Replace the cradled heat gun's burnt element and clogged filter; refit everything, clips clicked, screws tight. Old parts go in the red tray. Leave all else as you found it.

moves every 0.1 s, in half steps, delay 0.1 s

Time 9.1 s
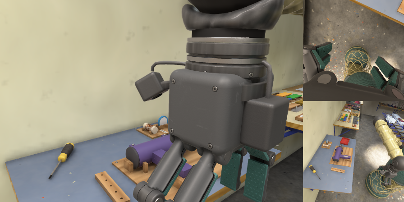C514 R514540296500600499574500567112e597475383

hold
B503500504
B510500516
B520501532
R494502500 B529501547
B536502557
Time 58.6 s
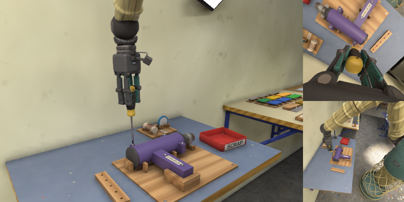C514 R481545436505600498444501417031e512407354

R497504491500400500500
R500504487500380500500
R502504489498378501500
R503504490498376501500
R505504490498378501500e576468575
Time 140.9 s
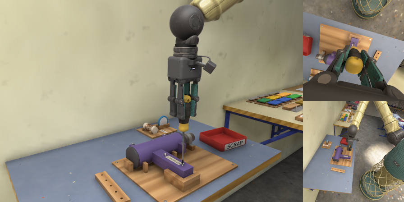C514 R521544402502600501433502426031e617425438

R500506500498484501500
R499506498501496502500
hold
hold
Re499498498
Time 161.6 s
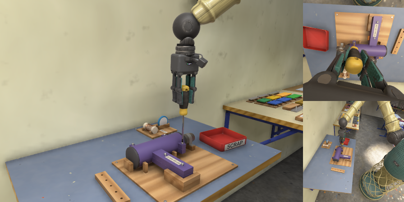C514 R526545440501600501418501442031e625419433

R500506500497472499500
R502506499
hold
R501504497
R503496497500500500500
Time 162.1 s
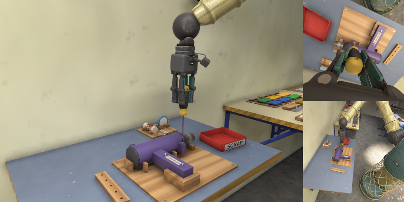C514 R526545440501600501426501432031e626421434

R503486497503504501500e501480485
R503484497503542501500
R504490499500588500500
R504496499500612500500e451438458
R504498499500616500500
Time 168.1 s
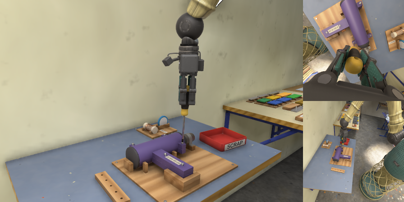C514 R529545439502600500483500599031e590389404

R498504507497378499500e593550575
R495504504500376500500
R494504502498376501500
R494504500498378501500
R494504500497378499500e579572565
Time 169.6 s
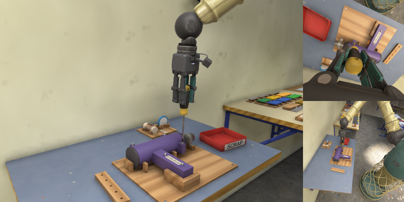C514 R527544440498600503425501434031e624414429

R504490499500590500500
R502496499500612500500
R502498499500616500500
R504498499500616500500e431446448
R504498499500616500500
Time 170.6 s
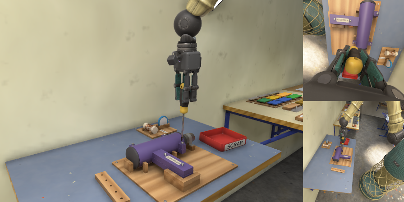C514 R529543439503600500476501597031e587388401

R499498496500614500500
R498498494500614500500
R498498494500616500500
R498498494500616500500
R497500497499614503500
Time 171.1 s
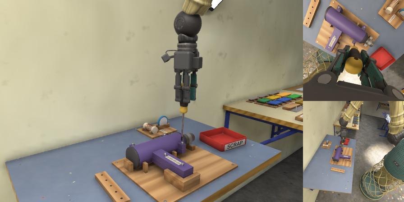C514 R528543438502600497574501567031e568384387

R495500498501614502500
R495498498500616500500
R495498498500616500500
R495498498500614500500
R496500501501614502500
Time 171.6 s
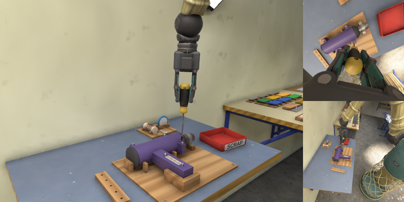C514 R527543437498600497594501467031e550386374

R497500503501614502500
R498500501498616501500
R496498501498616501500
R497498503500614500500
R499498504502614499500
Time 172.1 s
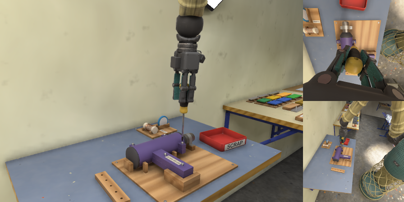C514 R526543438497600500515500401031e529394360

R501500504500616500500
R501500502501612502500
R501500502500594500500
R503500501500570500500
R502502499500540500500
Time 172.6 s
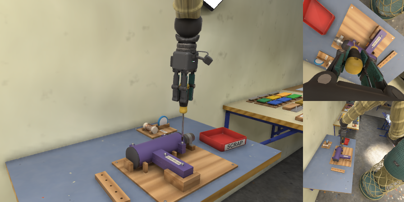C514 R526543439498600503431501428031e512406348

R501506497
R500510500
R500512500500500500500
hold
R499504498
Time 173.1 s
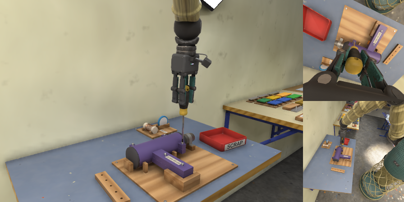C514 R526545439499600503426501432031e510408348

hold
hold
R499504498500452500500
R499504496500404500500
R501504497498384501500
R503504497498380501500
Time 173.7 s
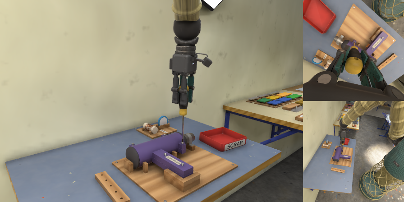C514 R526545439498600503463502407031e520400355

R503504497498378501500e587450564
R501504496500378500500
R502504495501376502500
R503504497501376502500
R504504499499378503500
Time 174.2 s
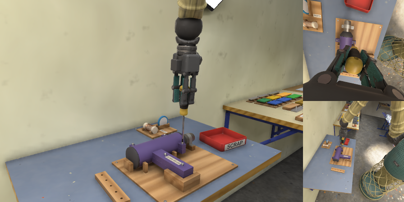C514 R527545438498600499567501426031e541389370

R504504499499378503500
R504504499499378503500
R504504499498378501500
R504504501498376501500
R505504502498376501500
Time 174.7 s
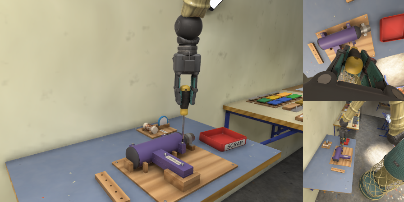C514 R528545437501600498596500528031e561385384

R505504502498378501500
R503504503498378501500
R503504503499378498500
R501504504499378498500
R501504504500378500500
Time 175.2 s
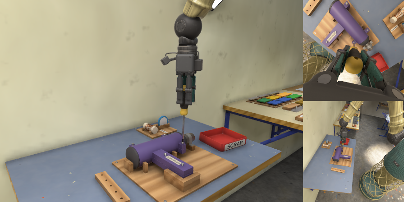C514 R529545438503600499517501599031e580387397

R499504504500376500500
R499504504500376500500
R498504505500378500500
R497504503502378499500
R496504501502378499500
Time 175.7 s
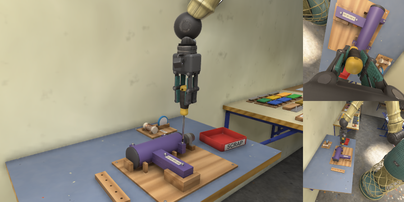C514 R528545439503600502418501558031e600395412

R496504501500378500500
R496504499500378500500e582564564
R496504499500380500500
R497504497500384500500e572570553
R497504497500422500500
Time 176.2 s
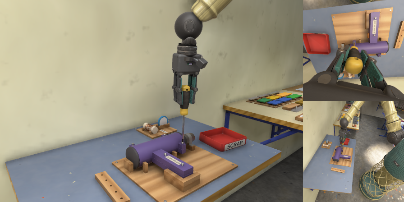C514 R527544440499600503412501453031e620410427

R499504498500466500500
R500504500500492500500
hold
R500502500
R500494500
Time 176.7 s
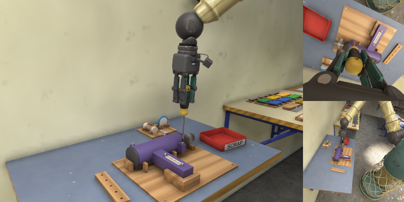C514 R527544439498600503426501432031e623413428

R499482503498502501500
R500466500500540500500
R504456499502586499500
R501456497502612499500
R497462499500618500500
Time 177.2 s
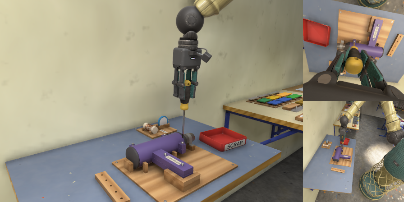C514 R528538440499600503405500468031e617401418

R497474503498620501500
R497484510498618501500e432452446
R498494513498618501500e425458446
R495498510500618500500e418464444
R492498507500620500500e415468446
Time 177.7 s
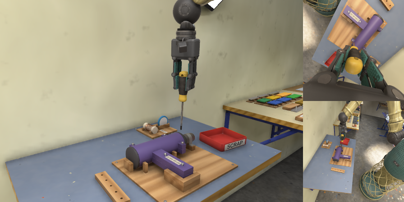C514 R527533442502600501429501571031e598387402

R489496506501618502500
R488498508501618502500
R490500512500618500500
R486498514500618500500
R483498511501618502500
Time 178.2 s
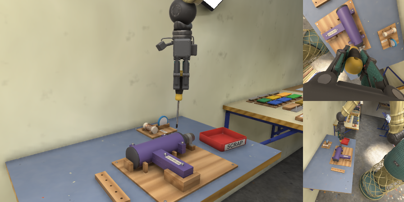C514 R524533445502600499532501595031e574383389

R483498511501620502500
R481498513500618500500
R480498516498618501500
R480498516501618502500
R482498515501618502500
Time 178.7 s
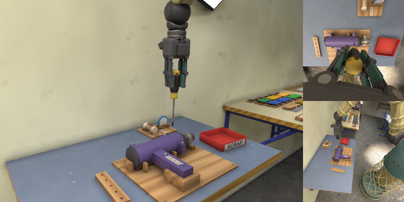C514 R519533449500600497599501514031e551386376

R482498515500618500500
R483498517500620500500
R483500517500620500500
R486500515501618502500
R488498515501618502500
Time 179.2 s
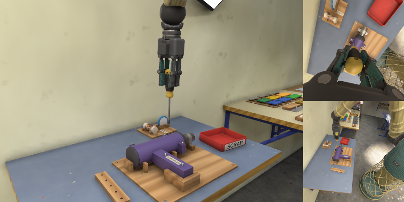C514 R514533454498600499556500417031e527397364

R492498513500618500500
R494500513500618500500
R495500510500610500500
R498500507500596500500
R501498504502576499500e457544475
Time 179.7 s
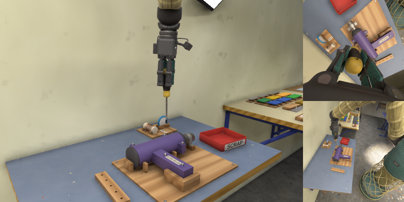C514 R512533457498600501455500410031e509411354

R503500501502556499500
R502502499500532500500
R502506499500512500500
R502508499
R501508497500500500500
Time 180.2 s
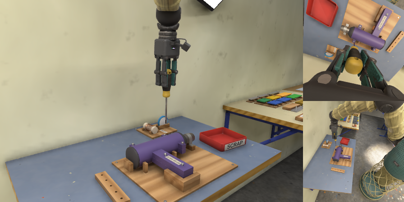C514 R512534458499600502427501432031e505416352

R499506498
R500504500
R500504500
hold
hold
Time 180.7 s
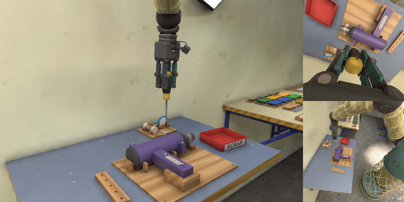C514 R512536458499600502427501432031e505416353

hold
hold
R502514495
R504530492501500502500
R502534493e492514507
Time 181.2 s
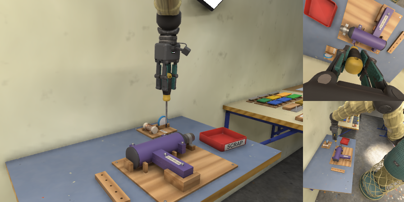C514 R513539457498600502427500432031e504417354

R501530497
R499524498
R499518498
R502514499
R502510499
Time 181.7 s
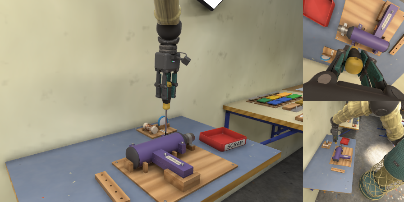C514 R513546457498600502427500432031e503420356

R499506498
hold
hold
hold
R500496500
R498490501
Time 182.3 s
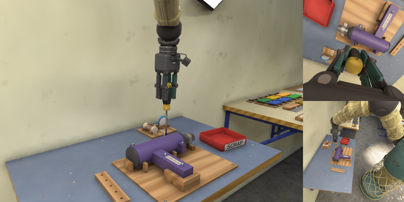C514 R513546456498600503427501432031e503420356

R494488506
R491490512
R494496508
R497502503
R499506498
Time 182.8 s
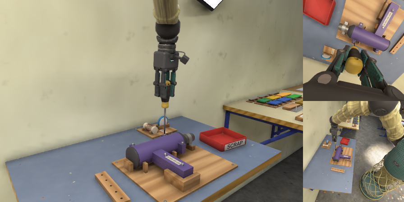C514 R511544458498600502427500432031e503420357

R499506498
R499506498
hold
hold
hold
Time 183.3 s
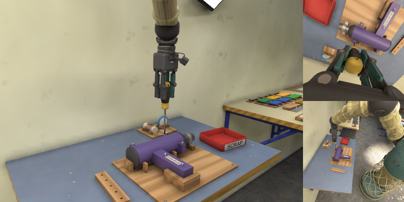C514 R511545458499600503427501432031e502421356

R499504498498454501500
R497506499497406499500e541460536
R499504498497384499500
R501504497498380501500
R502504495500380500500
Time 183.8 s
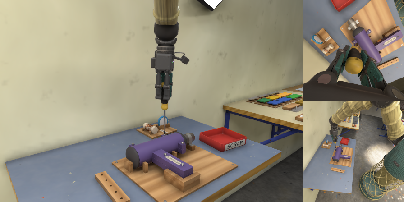C514 R511545458498600501496501400031e513411364

R502504495500380500500e571450549
R503504497500378500500
R505504496498378501500
R506504498499380503500
R508504497499380503500
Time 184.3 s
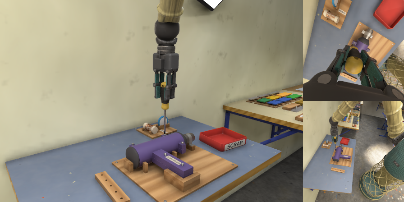C514 R512545456500600499588500453031e532399378

R506504498498380501500
R506502500498380501500
R506502500498378501500e581486560
R509502501498378501500
R508502504498380501500
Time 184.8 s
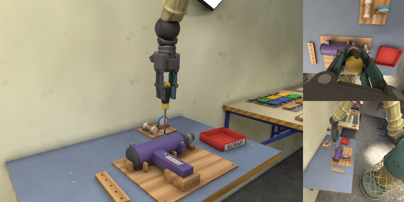C514 R513545456501600499580500559031e552394392

R508502504497380499500
R506502506499380498500
R505502507499380498500
R503502508499380498500
R500502506502380499500
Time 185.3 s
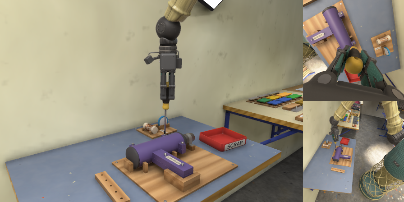C514 R514545458502600499482501598031e573396407

R499504504502380499500
R497504503500380500500
R497504503500380500500
R496504501498380501500
R496504499498380501500
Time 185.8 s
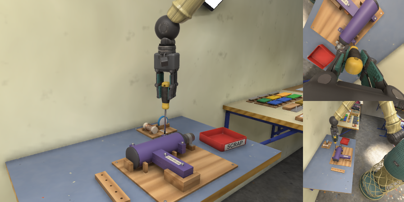C514 R513545459502600503403501526031e592405422

R497504499498380501500
R497504497498380501500
R499504496497386499500
R501504496497424499500
hold
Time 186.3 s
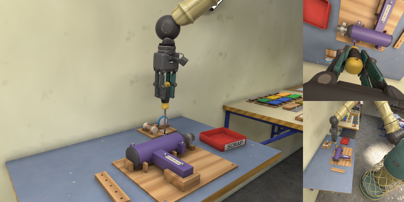C514 R512545459498600502425500433031e609418434

R501504497499496498500
hold
R503502497
R503494497502502499500
R502486495503506501500
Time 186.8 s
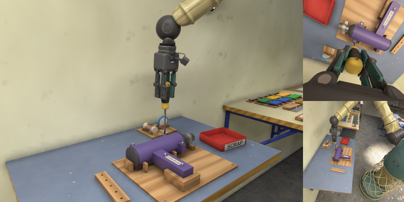C514 R512545459497600503427500432031e610418434

R502484495503544501500e482470479
R503490497502588499500e453450464
R501496497500610500500e432442452
R499498498500616500500
R502498499500616500500
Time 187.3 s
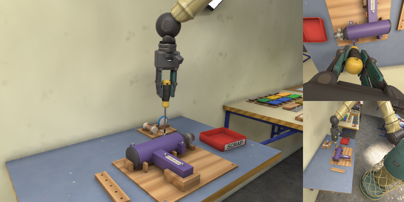C514 R512543458501600505400501500031e597406424

R504496499500616500500
R506498498500614500500
R503498497500616500500
R501498496500616500500
R501498496500614500500
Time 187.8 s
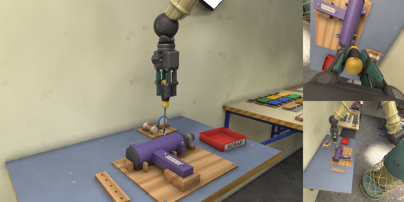C514 R513543458505600502454501589031e577397409

R501498496501614502500
R501498496501616502500
R501498496500616500500
R499498496500614500500
R497498497500614500500
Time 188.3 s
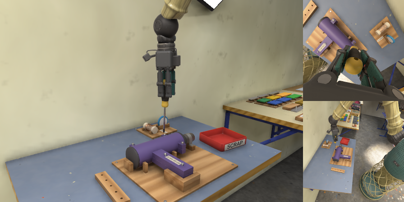C514 R513543457504600497556500583031e559394396

R497498497498614501500
R499498496499614503500
R499498496501616502500
R497498499500616500500
R496498499500614500500
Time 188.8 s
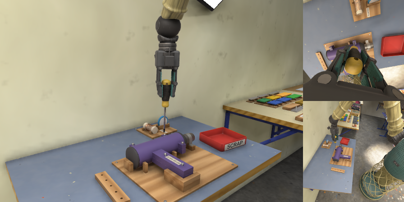C514 R512543457499600495600501490031e542396384

R496500499500614500500
R498500501500616500500
R498498501500616500500
R498498501500614500500
R498500501500614500500
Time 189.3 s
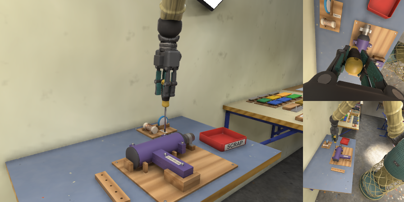C514 R512543457496600498539500408031e523403371

R499500503501616502500
R499500503501616502500
R501498502500612500500
R501498502500596500500e443554459
R500500500500574500500
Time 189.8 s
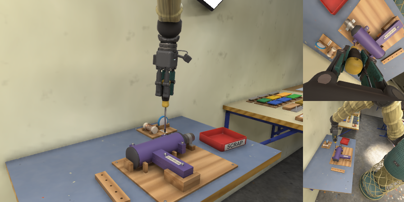C514 R512543458496600503441500419031e507416358

R502504499500544500500
R502506499
R500510500
R499510498
R499506498
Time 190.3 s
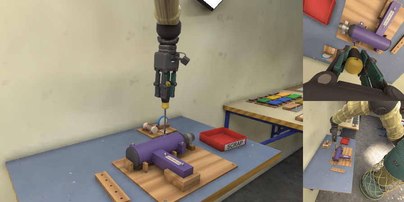C514 R512545458497600504427500432031e504420357

R499502498500500500500
hold
hold
R499504498500454500500
R499504496500410500500
R501504497500388500500e557448547
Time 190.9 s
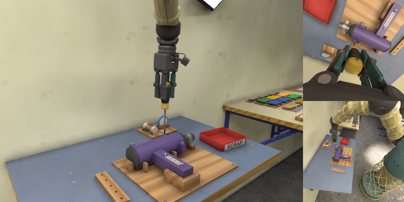C514 R511545458497600504444501417031e508415360

R502504499498382501500
R502504499500378500500
R501504497500378500500
R501504497500380500500
R502504499501380502500
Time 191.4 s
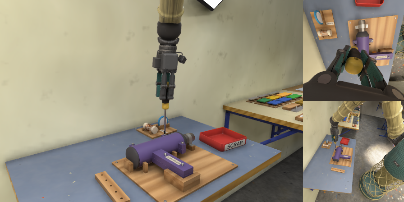C514 R512545457497600498548500412031e525403374

R502504499499378503500e579468559
R504504499499378503500
R504504499499378503500
R502504499499378503500
R503504501498378501500
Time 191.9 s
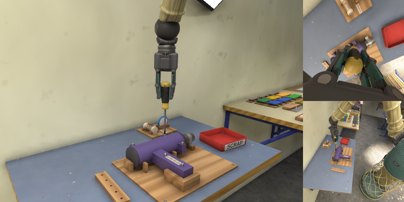C514 R512545457501600496600499505031e544396387

R503504501498380501500
R503504503498380501500
R505504502499378503500
R503504503499378503500
R503504503498378501500
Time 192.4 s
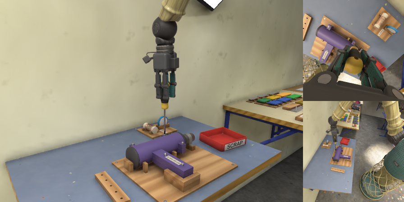C514 R513545457505600498539500592031e562395400

R501504504498380501500
R499504504500380500500
R499504504500380500500
R499504504498380501500
R499504503499378503500
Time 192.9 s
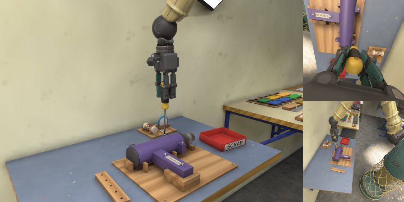C514 R513545458505600503434501575031e581399414

R498504501499378503500
R497504499499378503500
R497504499498380501500
R497504499498382501500
R499504498498384501500
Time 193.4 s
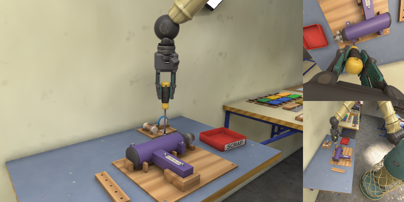C514 R512545458500600506404502474031e601411428

R501504497498418501500
R502504499498464501500
hold
R499504498500500500500
hold
